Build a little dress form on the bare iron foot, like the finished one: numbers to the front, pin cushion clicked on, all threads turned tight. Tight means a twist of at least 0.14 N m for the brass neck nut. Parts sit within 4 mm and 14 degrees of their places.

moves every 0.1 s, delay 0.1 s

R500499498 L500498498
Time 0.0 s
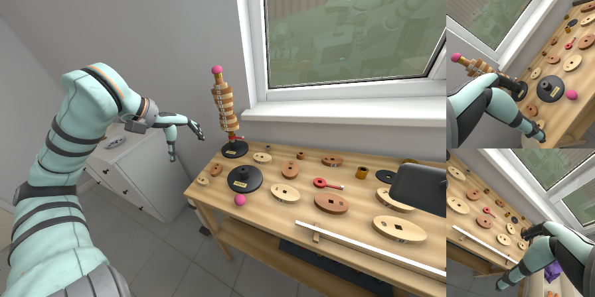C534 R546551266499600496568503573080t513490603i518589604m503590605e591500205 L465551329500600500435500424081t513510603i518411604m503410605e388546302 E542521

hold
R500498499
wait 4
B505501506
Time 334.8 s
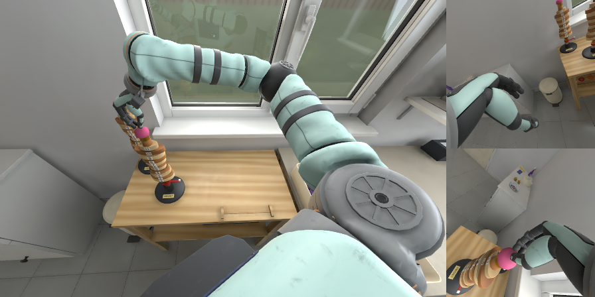C548 R441571333500600500402500521005t513531604i518549605m503549605e536541341 L369570204517598511554500416051t512493604i518429605m503429605e413566132 E467545

hold
hold
R502485500t500498500i500502500m500501500
R506475501t500493500i500507500m500507500
R521486506498502501500t500487500i500513500m500512500
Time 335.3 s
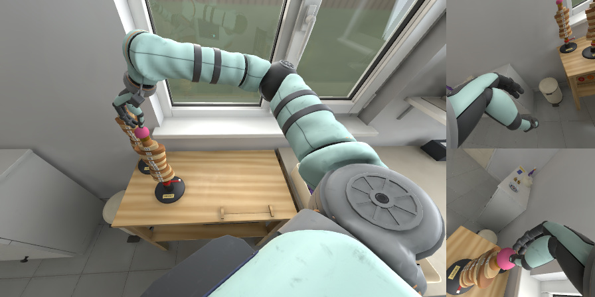C548 R441568333500600500402500521008t513529604i518550606m503550605e536540341 L369570204517598511554500416051t512493604i518429605m503429605e413566132 E467545

R538503513496505501500t500483500i500516500m500514500
R550514515494507501500t500481500i500518500m500516500
R556516511493508502500t500481500i500518500m500518500
R559509502493509502500t500485500i500514500m500516500
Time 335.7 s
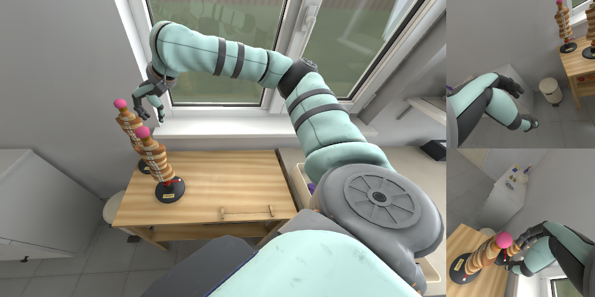C548 R455568338498600495404500527040t513513605i518567606m503565605e551540342 L369570204517598511554500416051t512493604i518429605m503429605e413566133 E467545

R560500493493509502500
R559496487494509502500
R556496485494508501500
R546499488495506501500
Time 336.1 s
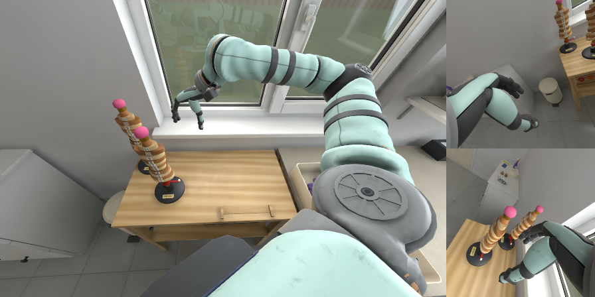C548 R480570336493599487409499540070t512498605i518580606m503581605e578539334 L368570204517598511554500416051t512493604i518429605m503429605e412566132 E467545

R534502492496504501500
R519502496
hold
hold
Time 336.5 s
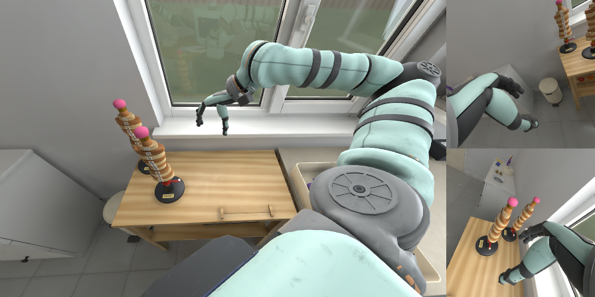C548 R495570332490598482411499546070t512497604i518580606m503581605e593534324 L368570204517598511554500416051t512493604i518429605m503429605e412566133 E467545

R500499501
hold
hold
hold
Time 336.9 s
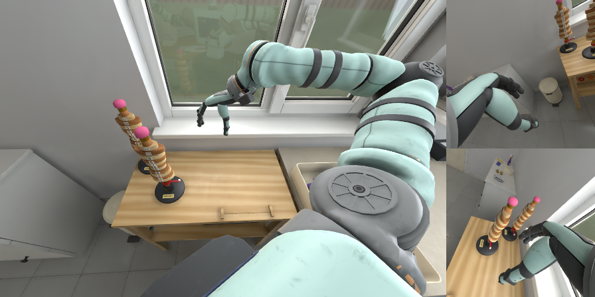C548 R495570332490598482411500546070t512497604i518580606m503581605e594534323 L368570204517598511554500416051t512493604i518429605m503429605e412566132 E467545

hold
hold
hold
hold
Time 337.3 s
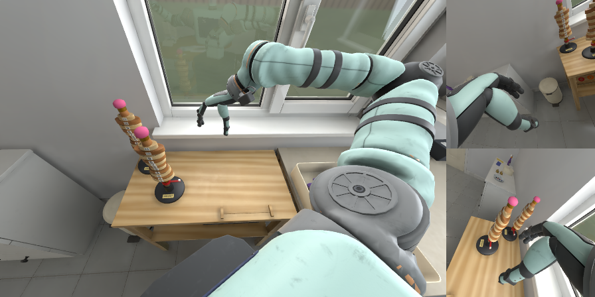C548 R495570332490598482411500546070t512497604i518580606m503581605e594534324 L368570204517598511554500416051t512493604i518429605m503429605e412566133 E467545

hold
hold
hold
hold
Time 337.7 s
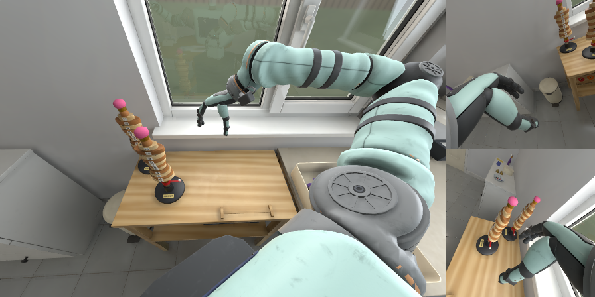C548 R495570332490598482411500546070t512497604i518580606m503581605e594534324 L368570204517598511554500416051t512493604i518429605m503429605e412566133 E467545

done
